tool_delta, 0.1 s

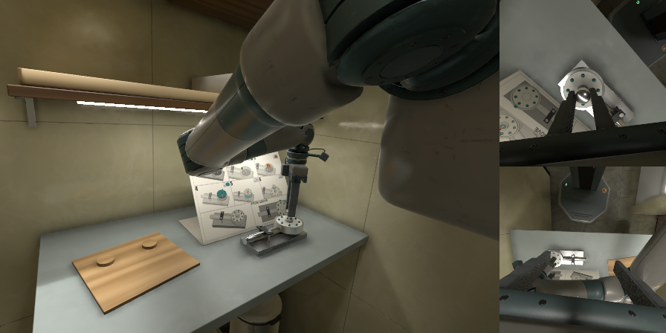R 116 -27 548, 1 100 -1, -85 1 -53, 128. L 162 312 753, 0 100 0, 2 0 -100, 29. Base. Camera 406, 2 22 97, 100 -8 0

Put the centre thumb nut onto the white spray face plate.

R500500500500500500500 L500500505500500500471
